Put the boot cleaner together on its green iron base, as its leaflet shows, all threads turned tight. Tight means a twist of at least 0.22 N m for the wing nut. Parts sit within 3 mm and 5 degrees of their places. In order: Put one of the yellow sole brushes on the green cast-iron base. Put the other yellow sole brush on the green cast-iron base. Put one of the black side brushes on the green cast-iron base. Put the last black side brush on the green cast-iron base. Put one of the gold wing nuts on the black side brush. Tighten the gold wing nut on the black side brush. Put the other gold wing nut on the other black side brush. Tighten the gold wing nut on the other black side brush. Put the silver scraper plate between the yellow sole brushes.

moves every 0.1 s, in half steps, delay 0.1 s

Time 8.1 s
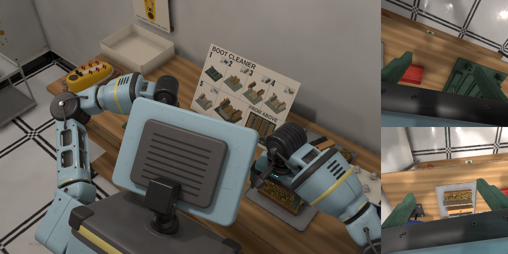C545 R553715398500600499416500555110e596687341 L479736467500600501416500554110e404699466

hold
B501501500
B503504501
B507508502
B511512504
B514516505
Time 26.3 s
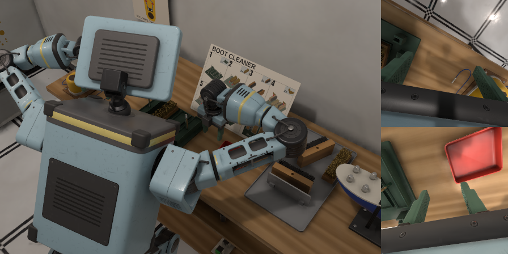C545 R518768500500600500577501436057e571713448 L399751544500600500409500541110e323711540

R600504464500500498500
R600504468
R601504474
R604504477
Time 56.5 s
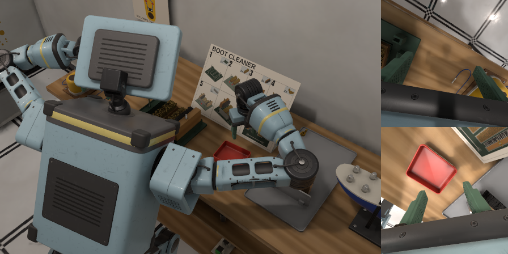C545 R546761492500600502595500530065e574721421 L399751544500600500409500541110e323711540

R589518444500454498500
R589518444500454498500
R587520446498454498500
R580520449498458498500
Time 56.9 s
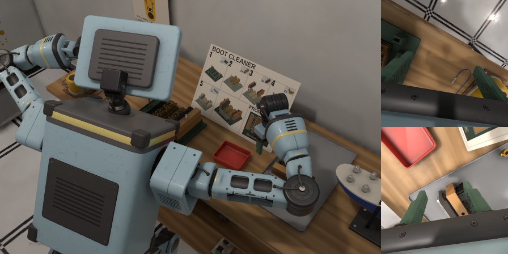C545 R566765479500600501579499561065e572726403 L399751544500600500409500541110e323711540

R573518454498462498500
R551512469498476500500
R529506482
R513502492
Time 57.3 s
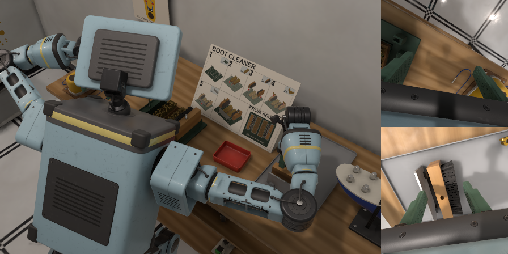C545 R581769469500600500561500579065e569728395 L399751544500600500409500541110e323711540

R504500499500500498500
hold
hold
R505514497
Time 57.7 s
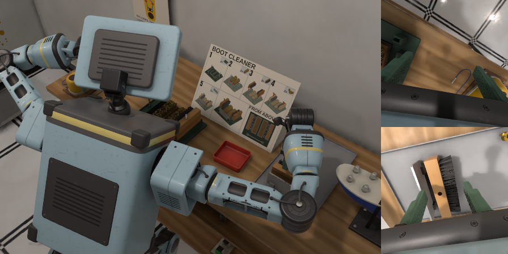C545 R583769468500600500560500580065e569728394 L399751544500600500409500541110e323711540

R509530491
R514546486
R518556485
R516552488
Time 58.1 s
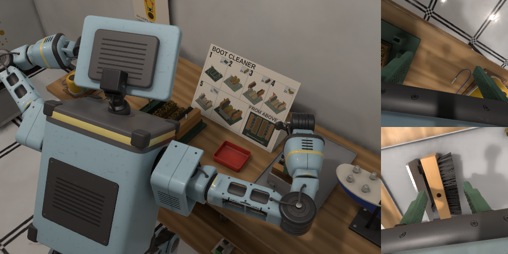C545 R585775466500600500560500580065e568728392 L399751544500600500409500541110e323711540

R509542491
R507528495500502500500
R505520497
R502512498
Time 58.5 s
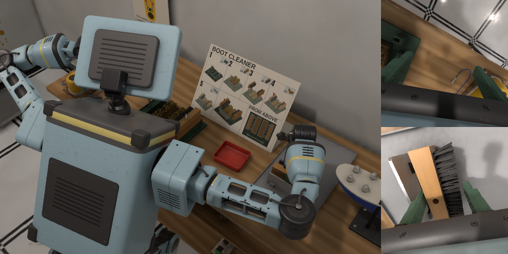C545 R587785464500600500561500579065e567729390 L399751544500600500409500541110e323711540

hold
hold
hold
R500498500500500500460
R500498500500500500460
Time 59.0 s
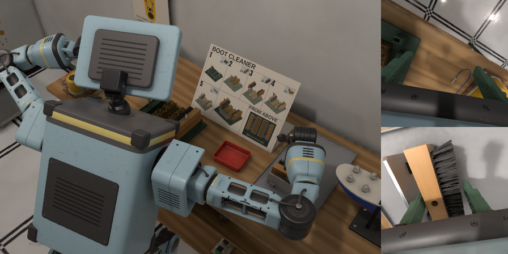C545 R588786464500600500561500579065e567729390 L399751544500600500409500541110e323711540

R500500500500500500460
R500500500500500500490
R498488502500500500490
R497464504500500500490
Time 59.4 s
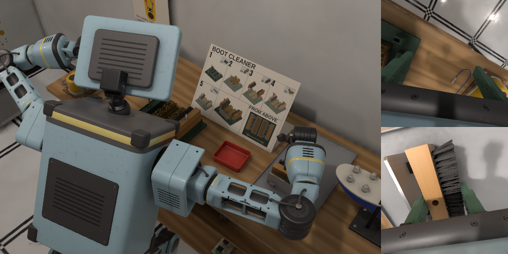C545 R587786464500600500561500579053e567729390 L399751544500600500409500541110e323711540

R486440510502502500500
R465422521500508500500
R446422535500516500500
R430432546500524500500
